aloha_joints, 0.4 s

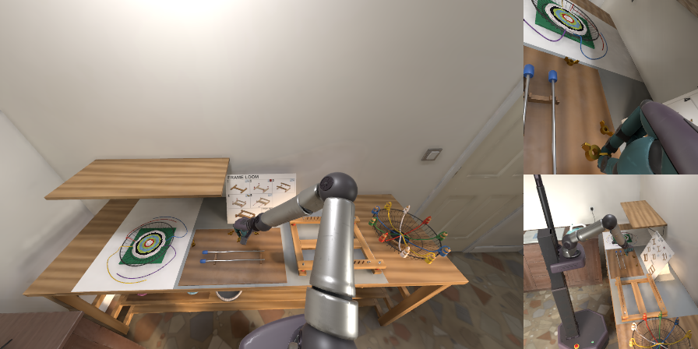R joints 26 63 40 104 -3 -6 -56, 562 147 99, 8 7 -99, 70 71 10, 0, tips 15 37 125, 17 51 125, 6 44 65, -10 42 57, -22 41 52. Torso joints 849. Base. Camera 28 138 889, 78 -15 -60, -19 -98 0
[0.452, 1.098, 0.701, 1.811, -0.045, -0.107, -0.981, 0.00, 0.015, 0.037, 0.125, 0.017, 0.051, 0.125, 0.006, 0.044, 0.065, -0.010, 0.042, 0.057, -0.022, 0.041, 0.052, 0.849, 0.000, 0.000, 0.000]

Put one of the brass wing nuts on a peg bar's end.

[0.709, 1.107, 0.747, 1.746, -0.122, 0.031, -1.007, 0.00, 0.016, 0.046, 0.122, 0.017, 0.047, 0.124, 0.006, 0.044, 0.065, -0.010, 0.041, 0.058, -0.021, 0.041, 0.052, 0.849, 0.000, 0.000, 0.000]
